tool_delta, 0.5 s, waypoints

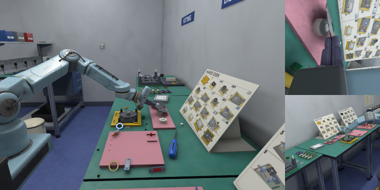R 59 326 905, 88 47 11, 47 -88 5, 0. Base. Camera 1219, 0 29 96, 100 0 0

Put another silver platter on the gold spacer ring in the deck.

R499440369467491501499
